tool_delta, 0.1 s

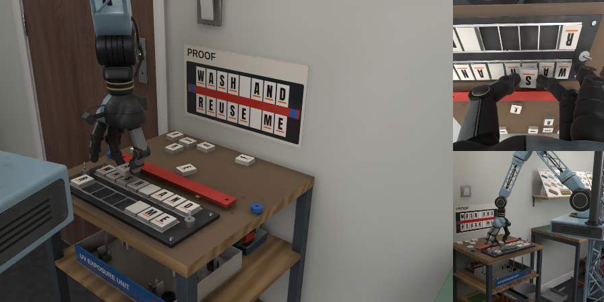R -228 457 976, 1 100 1, -74 0 68, 30, tips 0 -28 175, 30 96 176, 0 25 177, -30 101 174. Base. Camera 524, 1 40 92, 100 -2 0

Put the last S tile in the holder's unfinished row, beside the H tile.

R548471505500501494486t500514495i500499500m500481493r500496501 B500500500
